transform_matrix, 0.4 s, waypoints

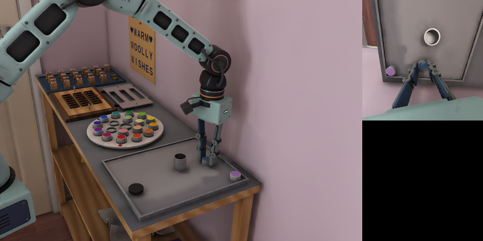R 571 -171 35, 0 0 -100, -8 100 0, 27. Camera -102 -724 568, 64 63 -44, 71 -70 3
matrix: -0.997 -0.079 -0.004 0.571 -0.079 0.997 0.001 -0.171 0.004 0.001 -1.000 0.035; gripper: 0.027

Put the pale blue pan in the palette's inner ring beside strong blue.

matrix: -0.998 -0.070 -0.004 0.570 -0.070 0.998 0.001 -0.164 0.004 0.001 -1.000 0.056; gripper: 0.016
